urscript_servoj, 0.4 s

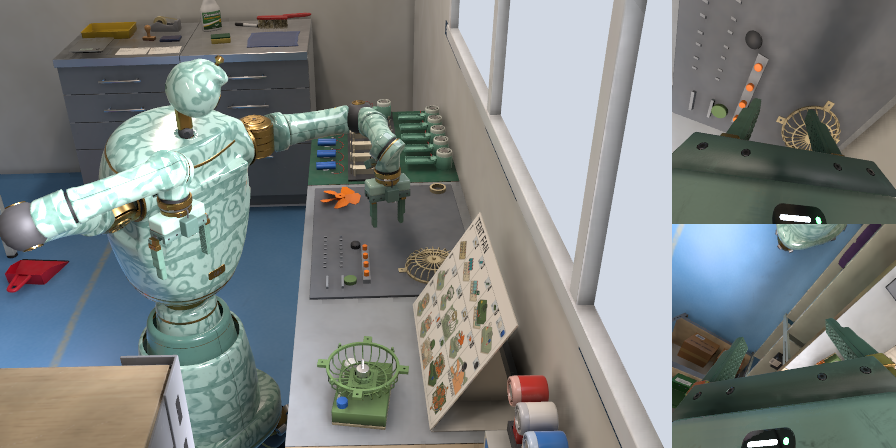R joints 147 61 -103 125 -101 123 -159, 379 -260 277, 0 0 -100, 0 100 0, 110. L joints 100 68 -83 112 131 -118 49, 471 343 123, -1 1 -100, 57 82 1, 62. Torso joints 229. Base. Camera 1463 -1056 1113, -55 66 -50, 78 63 -3
servoj([2.5663, 1.0643, -1.8044, 2.1732, -1.7617, 2.1517, -2.7777]) # right
rq_move(0) # right
servoj([1.7535, 1.1801, -1.4408, 1.9519, 2.2788, -2.0606, 0.8561]) # left
rq_move(110) # left
set_torso([0.229])
set_base([0.000, 0.000, 0.0000])

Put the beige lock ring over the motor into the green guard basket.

servoj([1.6887, 1.3948, -1.4125, 1.8891, 2.2260, -2.0087, 0.7211]) # left
set_base([0.000, 0.000, -0.0001])
